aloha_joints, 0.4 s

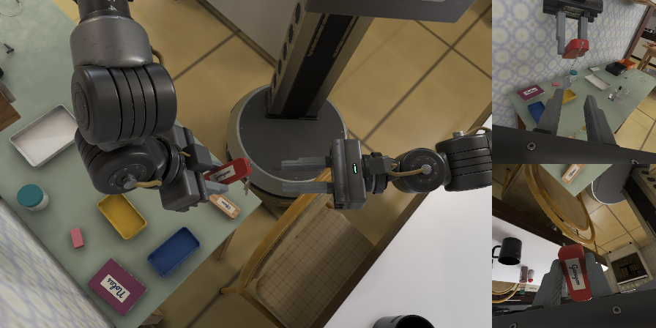R joints 120 49 -125 77 -72 58 17, 531 -364 314, -15 59 -79, -97 -26 0, 29. L joints 76 4 -85 84 -19 8 -108, 519 -240 292, -2 -97 -23, -100 3 -2, 28. Torso joints 760. Camera 742 -393 900, -37 12 -92, 2 99 12
[1.334, 0.075, -1.482, 1.467, -0.326, 0.139, -1.878, 0.26, 2.094, 0.849, -2.179, 1.353, -1.258, 1.014, 0.293, 0.27, 0.760]

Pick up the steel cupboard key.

[1.306, 0.072, -1.472, 1.471, -0.299, 0.111, -1.874, 0.26, 2.098, 0.837, -2.184, 1.342, -1.265, 1.031, 0.280, 0.00, 0.760]
